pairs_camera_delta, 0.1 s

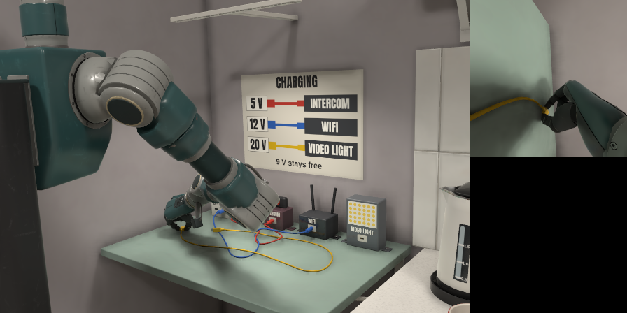R -161 215 1411, 9 64 76, -99 -2 13, 4, tips 14 33 124, 16 60 125, 6 44 66, -10 41 58, -21 41 53. Base. Camera 455, -5 -98 -17

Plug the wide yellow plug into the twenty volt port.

position x=+0 y=-14 z=-1 rotation rx=-0.2 ry=+0.3 rz=-0.3 grip=-4 thumb thumb_x=+4 thumb_y=+13 thumb_z=-3 index index_x=+1 index_y=-13 index_z=-3 middle middle_x=+0 middle_y=+0 middle_z=-1 ring ring_x=-1 ring_y=+1 ring_z=-1 little little_x=+0 little_y=+0 little_z=+0 | base forward=+0 left=+0 turn_left=+0.0
